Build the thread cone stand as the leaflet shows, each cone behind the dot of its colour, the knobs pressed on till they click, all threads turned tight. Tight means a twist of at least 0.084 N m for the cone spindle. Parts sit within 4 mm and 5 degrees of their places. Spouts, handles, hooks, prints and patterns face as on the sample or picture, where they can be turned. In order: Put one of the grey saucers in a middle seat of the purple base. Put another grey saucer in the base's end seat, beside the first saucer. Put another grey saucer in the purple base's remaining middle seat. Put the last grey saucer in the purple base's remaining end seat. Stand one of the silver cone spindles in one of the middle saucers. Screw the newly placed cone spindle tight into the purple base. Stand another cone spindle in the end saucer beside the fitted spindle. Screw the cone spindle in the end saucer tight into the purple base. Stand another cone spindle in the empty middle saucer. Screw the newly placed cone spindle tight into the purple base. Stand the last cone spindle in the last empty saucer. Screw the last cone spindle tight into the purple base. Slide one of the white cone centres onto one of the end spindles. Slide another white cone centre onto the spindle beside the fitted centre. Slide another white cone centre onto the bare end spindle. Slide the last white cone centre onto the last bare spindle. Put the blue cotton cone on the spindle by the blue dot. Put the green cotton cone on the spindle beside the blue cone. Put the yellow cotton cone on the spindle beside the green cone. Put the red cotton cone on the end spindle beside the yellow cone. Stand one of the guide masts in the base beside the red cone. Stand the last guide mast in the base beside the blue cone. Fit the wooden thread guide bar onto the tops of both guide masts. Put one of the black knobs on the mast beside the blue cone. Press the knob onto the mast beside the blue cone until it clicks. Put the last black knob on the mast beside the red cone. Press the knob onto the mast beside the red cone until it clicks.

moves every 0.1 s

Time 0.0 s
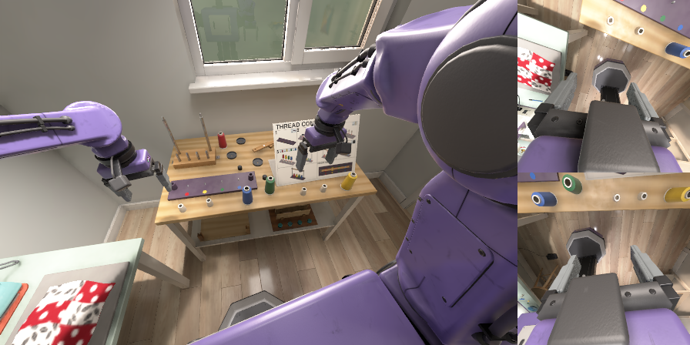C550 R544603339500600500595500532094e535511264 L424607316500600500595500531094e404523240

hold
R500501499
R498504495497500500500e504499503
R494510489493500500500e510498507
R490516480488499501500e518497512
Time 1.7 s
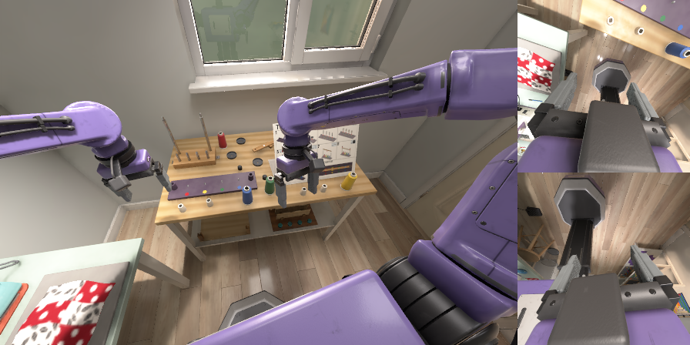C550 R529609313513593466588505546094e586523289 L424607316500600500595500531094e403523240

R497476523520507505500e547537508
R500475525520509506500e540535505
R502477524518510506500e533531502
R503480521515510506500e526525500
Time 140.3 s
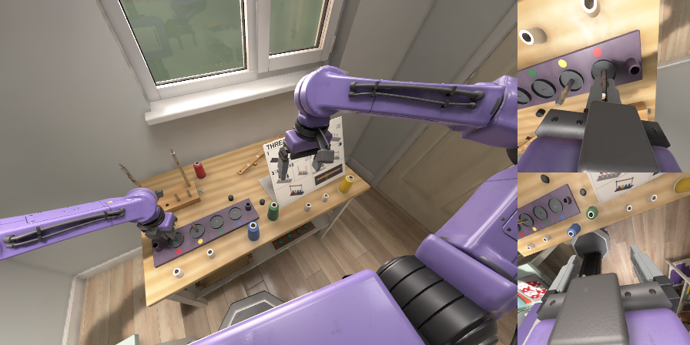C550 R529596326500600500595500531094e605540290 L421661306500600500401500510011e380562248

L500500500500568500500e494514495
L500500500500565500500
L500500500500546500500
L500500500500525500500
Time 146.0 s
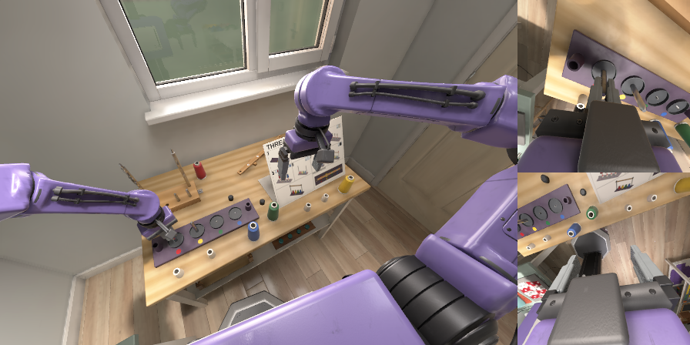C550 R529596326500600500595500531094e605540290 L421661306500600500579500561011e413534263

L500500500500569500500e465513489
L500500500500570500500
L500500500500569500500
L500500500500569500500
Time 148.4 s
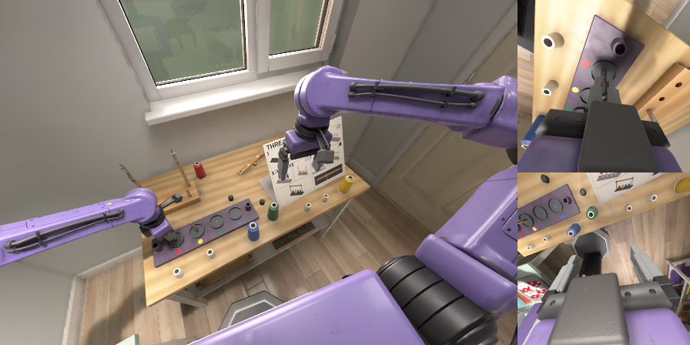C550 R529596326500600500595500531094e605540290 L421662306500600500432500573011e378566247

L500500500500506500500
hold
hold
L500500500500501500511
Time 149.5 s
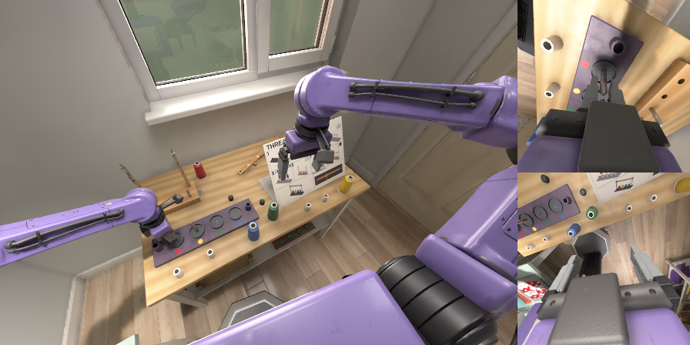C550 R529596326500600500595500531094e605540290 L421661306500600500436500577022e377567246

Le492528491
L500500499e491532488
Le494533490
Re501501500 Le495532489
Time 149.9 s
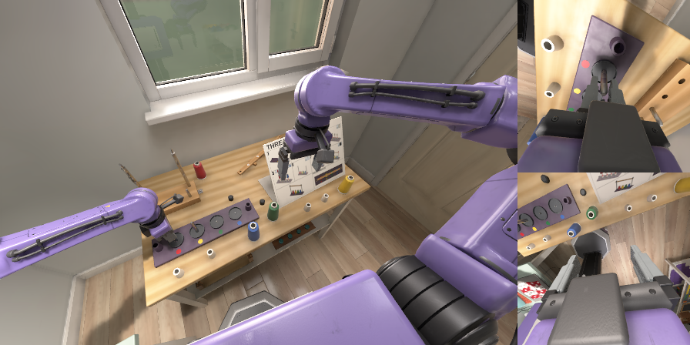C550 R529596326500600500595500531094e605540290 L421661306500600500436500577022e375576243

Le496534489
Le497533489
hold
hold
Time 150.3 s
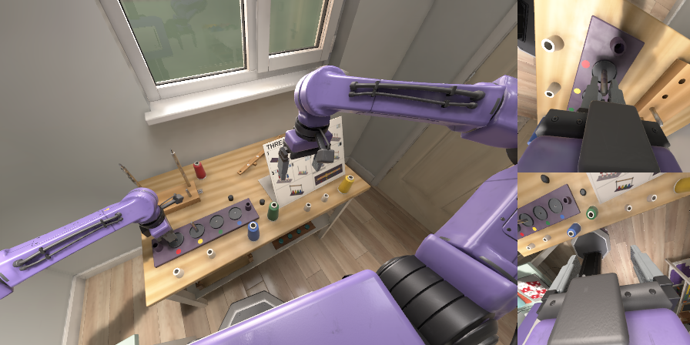C550 R529596326500600500595500531094e605540290 L421661306500600500436500577022e374586240

hold
hold
L500494501
L500486501
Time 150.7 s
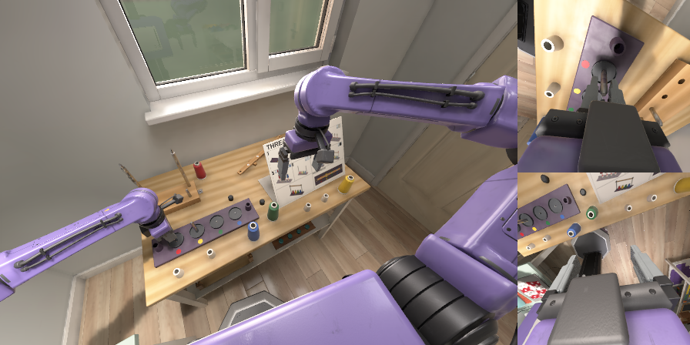C550 R529596326500600500595500531094e605540290 L421661306500600500436500577022e374587240

L499472503500498500500
L499463504500493500500
L498465512500481500500e501485505
L496475520500467500500e504489511
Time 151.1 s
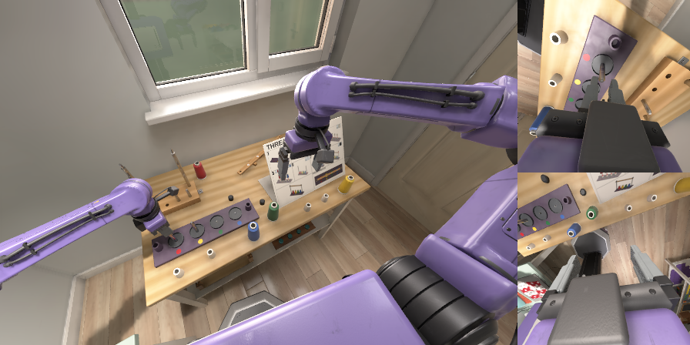C550 R529596326500600500595500531094e605540291 L421651308500600501430500572022e373582240

L495485527499457500500e508492519
L494490530499453500510
L493492530500452500500
L493493530500452500500
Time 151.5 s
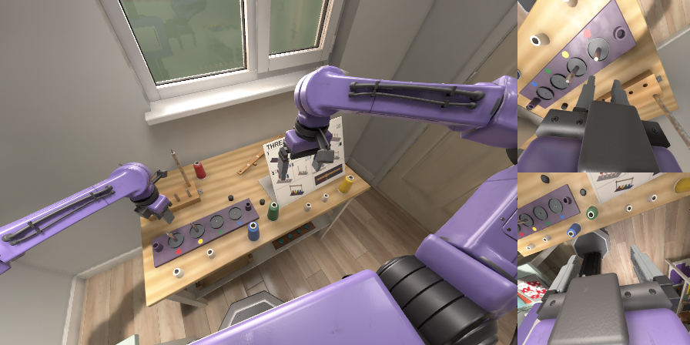C550 R529596326500600500595500531094e605540290 L419647317500600499404500528032e376579246

L494494529501453500500e511491519
L494496527500455500500e511494518
L495498522500463500500e509496514
L496499517500472500500e507496510
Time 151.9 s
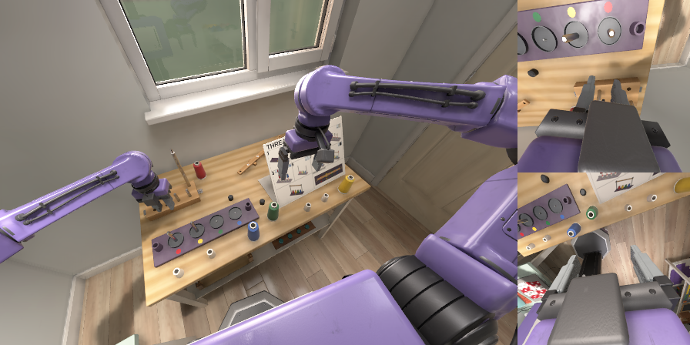C550 R529596326500600500595500531094e605540290 L417645326501600499403500476032e380576252

L498500512501481501500e505497507
L498500509501485501500e504499506
L498500512500481500500e506498508
L496501516500473500500e509497512
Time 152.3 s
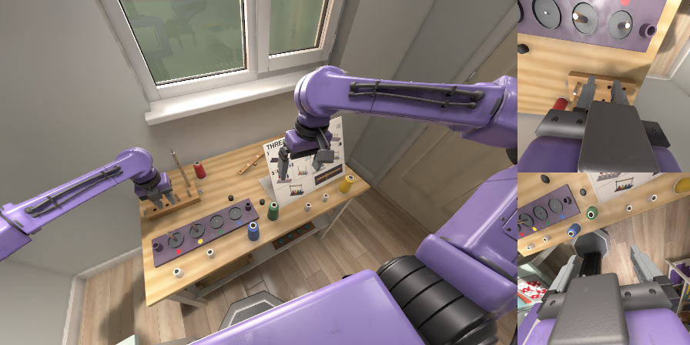C550 R529596326500600500595500531094e605540291 L416645330500600500411500455032e382576255

L495504523500464500500e513499517
L494506527500458500500
L494509529500454500500
L494511529500453500500
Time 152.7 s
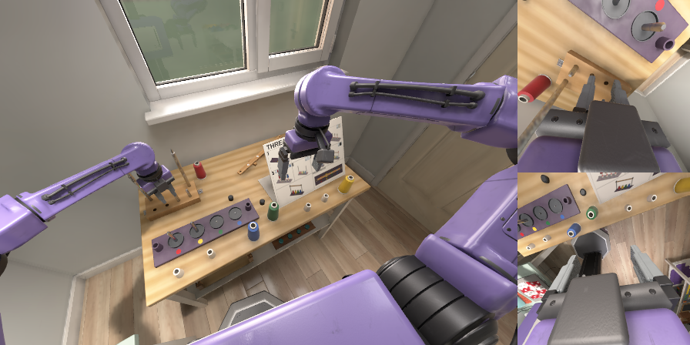C550 R529596326500600500595500531094e605540290 L414647338500600499439500421032e387575261

L494513528501454500500e520504521
L495513526501458500500e520506520
L496511520501467500500e516507516
L497507514500478500500e512505510
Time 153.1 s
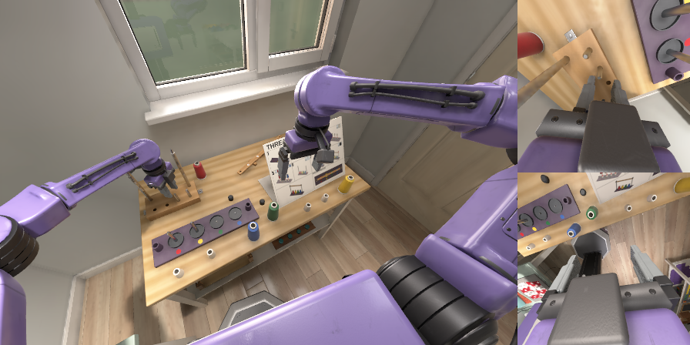C550 R529596326500600500595500531094e605540290 L412651347501600500484500401032e394576268

L498504507500488500500
hold
hold
hold
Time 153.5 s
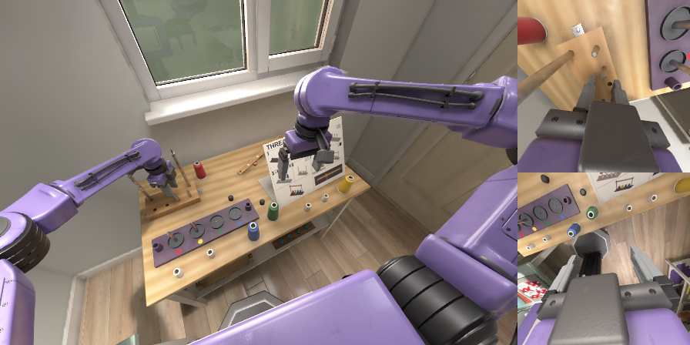C550 R529596326500600500595500531094e605540291 L412652349501600500495500400032e395577269

hold
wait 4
L500505499500500501500
L500512499
L500524499
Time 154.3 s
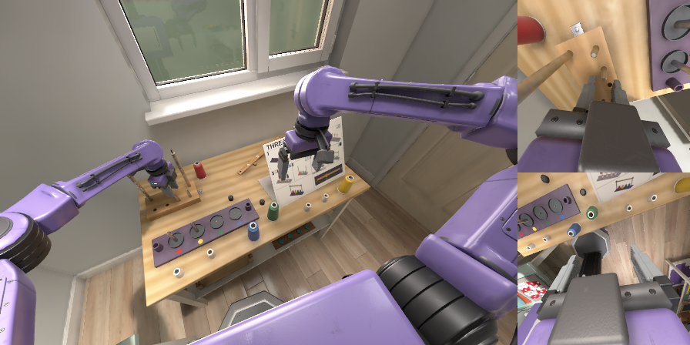C550 R529596326500600500595500531094e605540291 L412655349500600500495500400032e395578270

L500531500
L500530500
L501524500501500500500
L500514499
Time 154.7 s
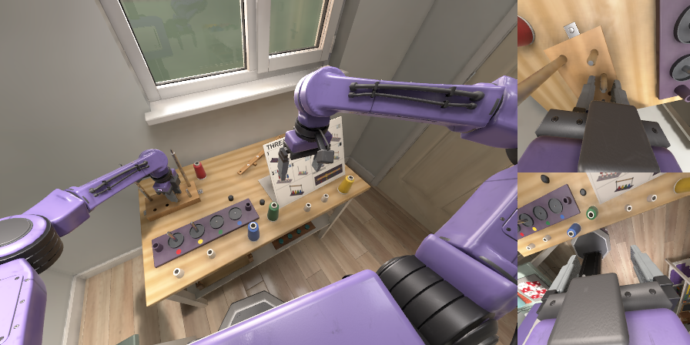C550 R529596326500600500595500531094e605540290 L412664349500600500495500400032e397582271

hold
hold
L500500500
hold
L500500500500500500468
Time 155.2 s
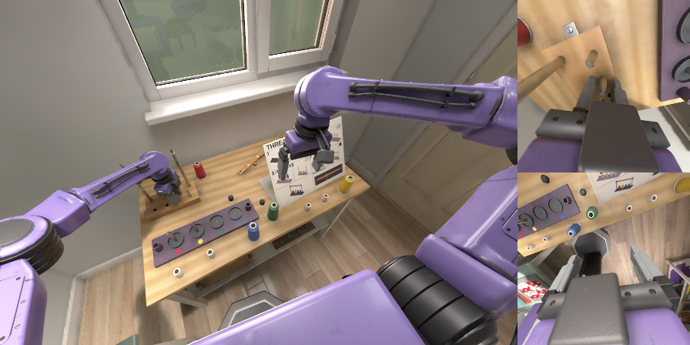C550 R529596326500600500595500531094e605540290 L412665349500600500495500400032e397583271

hold
hold
hold
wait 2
L500493500
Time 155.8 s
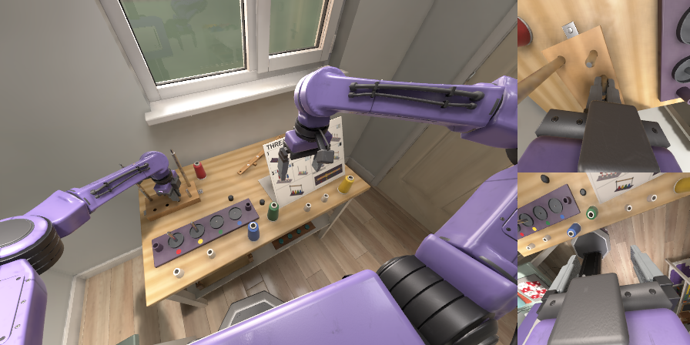C550 R529596326500600500595500531094e605540290 L412665349500600500495500400011e397583271

L500485500500499500500
L501471500500498500500e495488497
L503462498500493500500
L508466496500481500500
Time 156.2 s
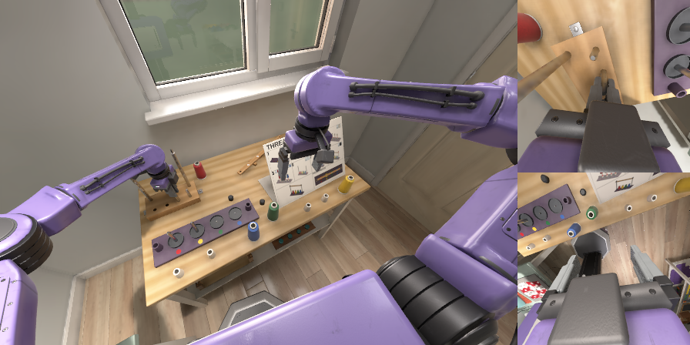C550 R529596326500600500595500531094e605540290 L412655349499600501500501400011e395579269

L514476492500467500500
L518487490499457500500e499483497
L520491489499453500500
L521493489499452499500
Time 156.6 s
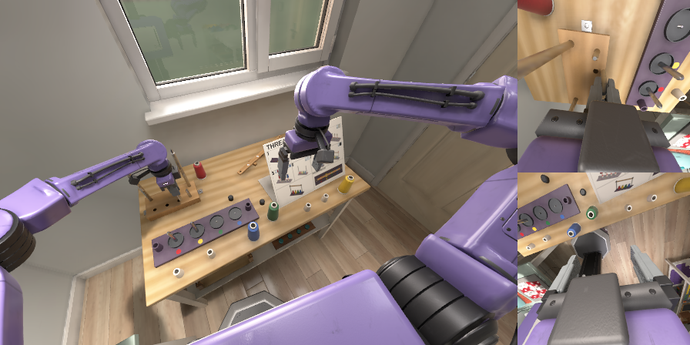C550 R529596326500600500595500531094e605540290 L418650346499600500546501411011e395572268

L521494489500452500500
L521494489500451500500e504483500
L520494489500451500500
L520495489500451499500
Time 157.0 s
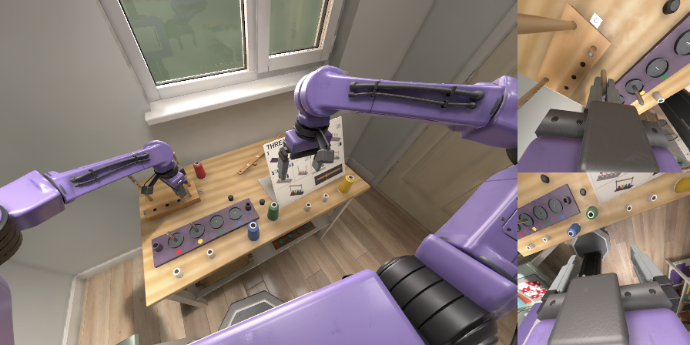C550 R529596326500600500595500531094e605540290 L424649342499600500583501444011e396566268

L520496489500451499500
L521497489500451499500e509482502
L521498489499451500500e510483502
L521499488499451500500e511483502
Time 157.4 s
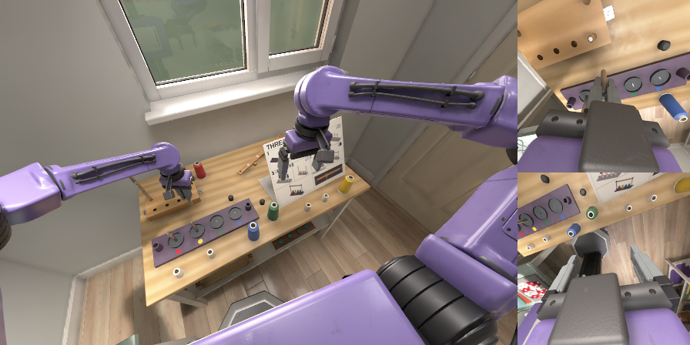C550 R529596326500600500595500531094e605540290 L432648338500600500600500504011e399560269

L520499489500451500500e513481502
L520500489500451500500e515481502
L520500489500451500500e516481502
L520501489500452500500
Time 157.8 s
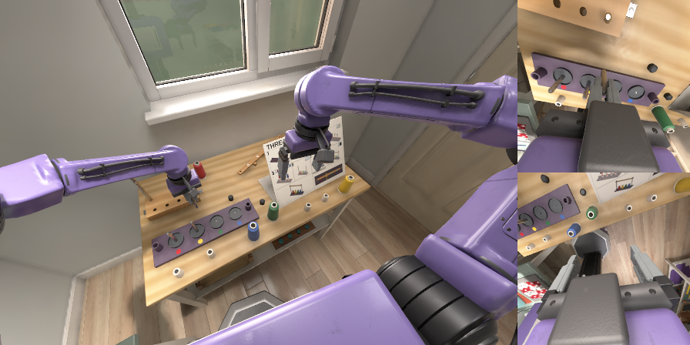C550 R529596326500600500595500531094e605540290 L439647335500600500582500557011e404553270

L520502489500452500500
L520504489500451499500
L520505489500451499500e523483503
L520507489500451500500e524485504
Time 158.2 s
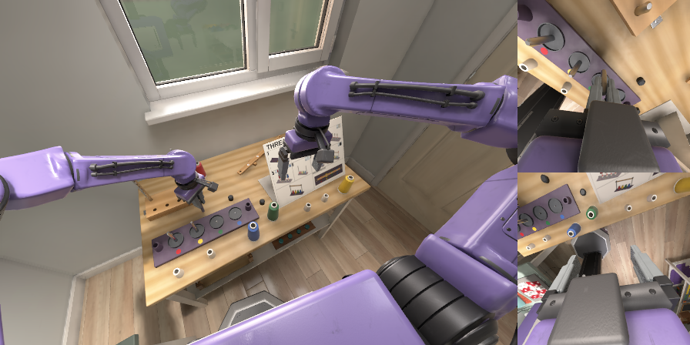C550 R529596326500600500595500531094e605540290 L445649331501600500545500589011e411547271

L520508489500452500500e526487504
L521509489500452500500e529487504
L520510489500452500500e531488504
L520510490500454500500e536487503
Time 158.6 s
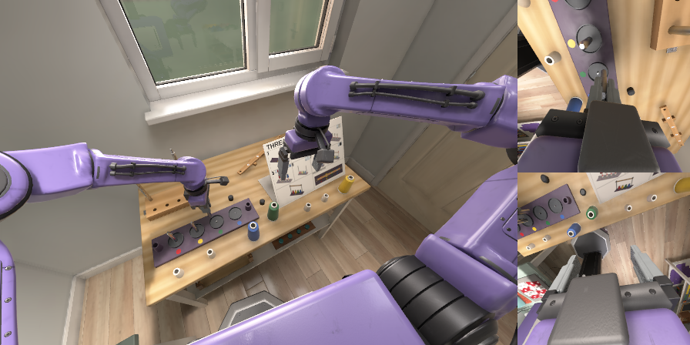C550 R529596326500600500595500531094e605540290 L453652327500600500484500599011e420542272

L518509490500458500500e543486502
L513507493500467500500e541487500
L509504495500477500500e530491499
hold
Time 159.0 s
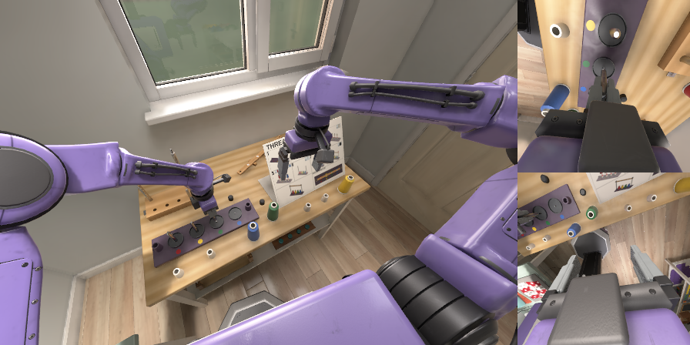C550 R529596326500600500595500531094e605540290 L457654325500600500449500586011e433538272

L502501499
L500501500500498500500
hold
hold
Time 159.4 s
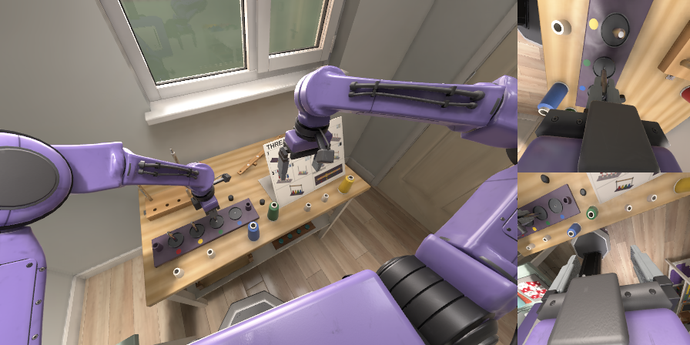C550 R529596326500600500595500531094e605540290 L458655325501600500446500584011e435538272

hold
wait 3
L500503499
L500507500
L500511500
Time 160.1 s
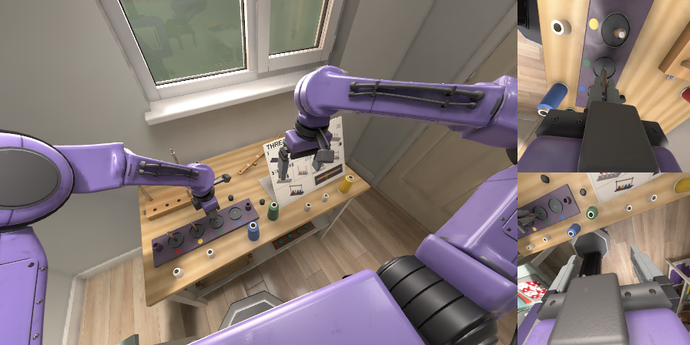C550 R529596326500600500595500531094e605540290 L457656325500600500446500584011e435538273

L500512500
L500512500501500500500
L500510500
hold
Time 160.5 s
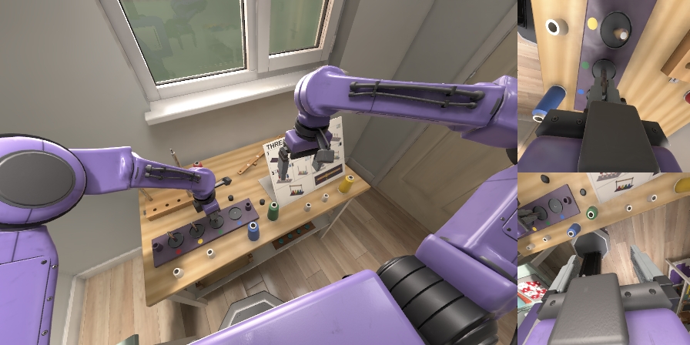C550 R529596326500600500595500531094e605540290 L457660325500600500446500584011e436541274

hold
hold
hold
L500502499500523500500
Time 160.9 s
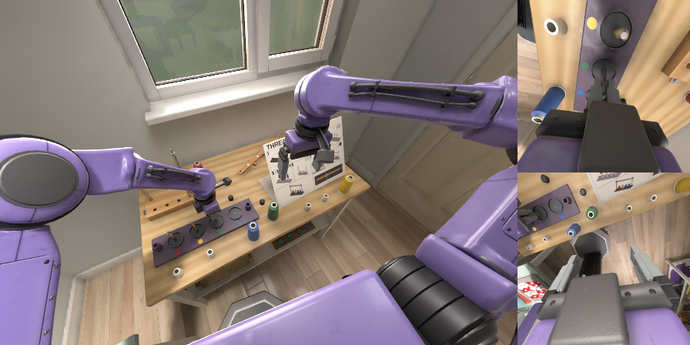C550 R529596326500600500595500531094e605540291 L457660325500600501447500585011e436541275

L500502499500546500500e478508502
L500502499500563500500
L500502499500569500500
L500502499500570500500e468516502
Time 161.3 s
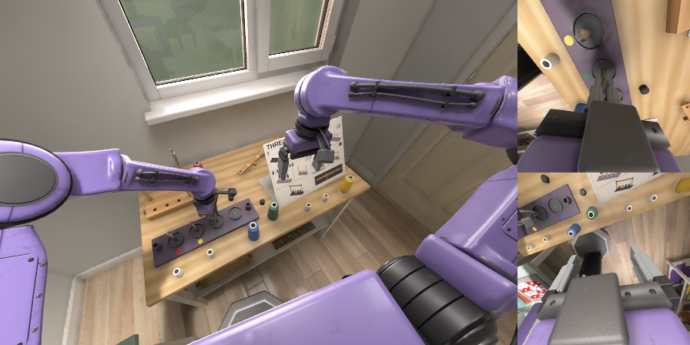C550 R529596326500600500595500531094e605540290 L458660325500600500513500599011e429543275

L500502499500571500500
L500502499499571500500
L500502499499571500500e471522501
L500502499499571500500
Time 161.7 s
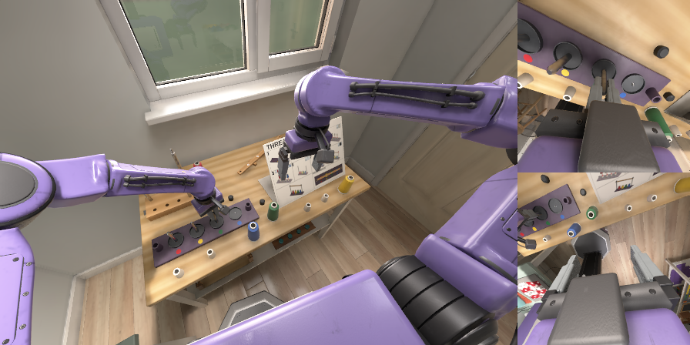C550 R529596326500600500595500531094e605540290 L457660325500600500581500559011e419549275

L500502499499571500500
L500502499499571500500e476523499
L500502499500571500500
L499502499499571500500e479524498
